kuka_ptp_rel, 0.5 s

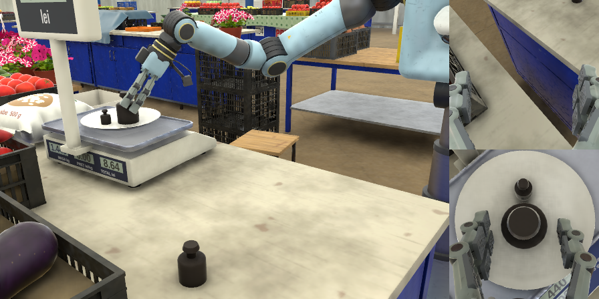R joints 34 46 78 25 -78 24, 588 -642 1007, 50 -37 -78, -58 -82 1, 72. L joints 21 29 111 54 -68 150, 592 257 1059, 74 -48 -47, -61 -76 -20, 104. Torso joints 466. Camera 1208 232 1262, -70 -62 -35, -66 75 -3

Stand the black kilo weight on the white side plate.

R: PTP_REL {A1 -4.62, A2 11.64, A3 19.99, A4 10.91, A5 -12.88, A6 11.76}
